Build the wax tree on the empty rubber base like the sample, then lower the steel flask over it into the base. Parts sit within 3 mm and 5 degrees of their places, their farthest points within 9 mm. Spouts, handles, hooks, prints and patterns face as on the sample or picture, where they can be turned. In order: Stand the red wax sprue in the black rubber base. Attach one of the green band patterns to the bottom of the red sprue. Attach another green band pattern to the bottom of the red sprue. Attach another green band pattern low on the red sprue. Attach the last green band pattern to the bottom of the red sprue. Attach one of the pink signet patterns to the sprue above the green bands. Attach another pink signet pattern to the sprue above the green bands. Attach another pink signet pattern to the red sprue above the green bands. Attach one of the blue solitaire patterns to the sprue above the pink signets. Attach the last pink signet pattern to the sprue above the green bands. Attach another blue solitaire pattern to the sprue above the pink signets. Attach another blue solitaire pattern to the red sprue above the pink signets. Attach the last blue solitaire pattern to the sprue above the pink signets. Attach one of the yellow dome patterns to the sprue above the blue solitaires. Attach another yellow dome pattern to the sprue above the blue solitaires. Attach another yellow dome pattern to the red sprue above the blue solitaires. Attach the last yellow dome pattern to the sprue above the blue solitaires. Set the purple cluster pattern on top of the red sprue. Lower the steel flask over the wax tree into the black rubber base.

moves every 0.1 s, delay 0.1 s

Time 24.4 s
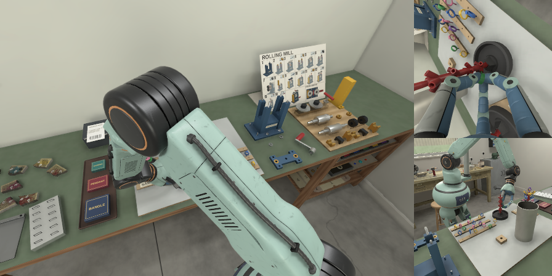C547 R468667358545574550427563473000t500491645i505504645m493505645e479546304

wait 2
Rt500506497i494496496m506495496
R500501500t500501499i500499499m502498498
R499500500t500496501i505502501m496501501
R498500499t500493501i508504502m493502501
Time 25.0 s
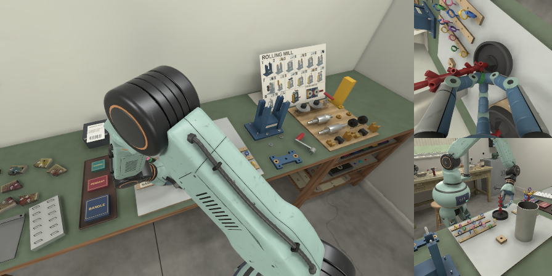C547 R468667358545574550427562473001t500491645i506505645m493506645e479546305

R498499499t500493502m493502502
R498497499t500492501i508503501m493503501
R497495499t500494500i505502500
R496493499t500495500i503501500m498502500
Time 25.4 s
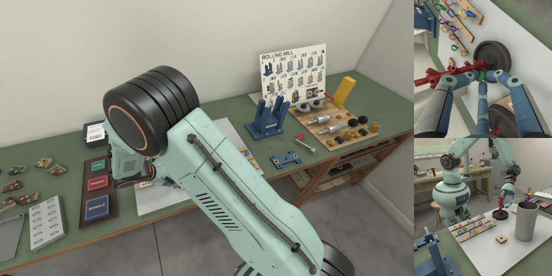C547 R467666358545574550427562473016t500484647i513508646m486508647e479546304

R495492498
R494490498500501500500t500501500
R492485503501503503500
R492480510502507506500t500503500
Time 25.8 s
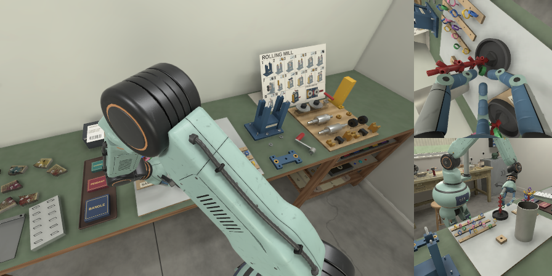C547 R464662357545575549426562474022t500480647i516509646m484509647e480544303

R494473520504514511500
R496468528505519515500t500501500
R501470531506523517500
R505476530506524517500
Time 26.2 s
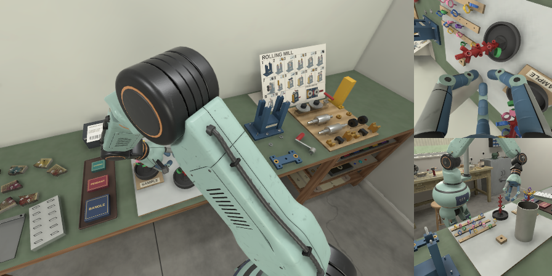C547 R462650367541580544412548496020t500482647i516509646m484509647e486539303

R508480528505525517500
R511485526505526516500
R513490524505526516500
R516494522504526515500
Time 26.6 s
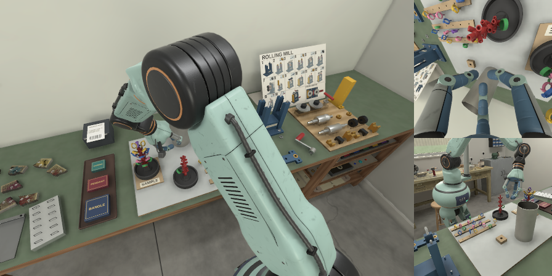C547 R465643377537586536408527529020t500482647i516509646m484509647e493536308

R519499520503527514500
R521503518503528514500
R523508515503527512500
R525511513502528512500
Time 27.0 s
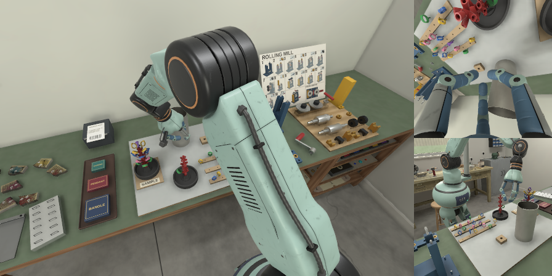C547 R474642387529592526428503569020t500482647i516509646m484509647e499536312

R527517511501529511500
R530521509501529511500
R532527506501528510500
R534532503500528509500
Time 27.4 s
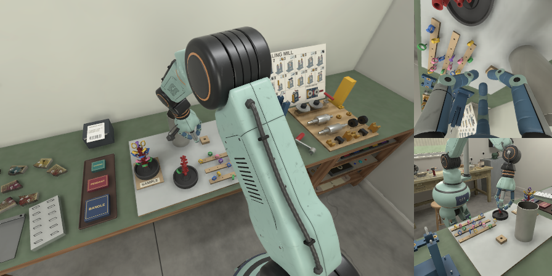C547 R486650391522596516465492593020t500482647i516509646m484509647e505538319

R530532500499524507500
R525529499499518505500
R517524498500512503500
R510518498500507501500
